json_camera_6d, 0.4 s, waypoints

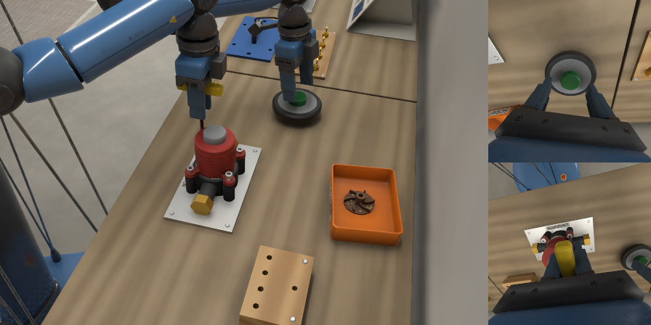R -79 -101 906, -3 72 70, 26 -67 70, 22. L 119 -165 1092, 12 77 63, 55 -57 60, 66. Base. Camera 711, 2 -72 -70
{"right": {"position": [-0.079, -0.101, 0.906], "rotation": [-0.964, -0.202, 0.173, 0.264, -0.666, 0.697], "gripper": 0.022}, "left": {"position": [0.119, -0.165, 1.092], "rotation": [-0.825, -0.274, 0.494, 0.553, -0.574, 0.604], "gripper": 0.066}, "base": [0.000, 0.000, 0.000]}

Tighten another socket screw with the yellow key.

{"right": {"position": [-0.078, -0.099, 0.908], "rotation": [-0.407, -0.638, 0.653, 0.913, -0.272, 0.304], "gripper": 0.000}, "left": {"position": [0.119, -0.165, 1.091], "rotation": [-0.826, -0.275, 0.491, 0.552, -0.573, 0.607], "gripper": 0.066}, "base": [0.000, 0.001, 0.000]}
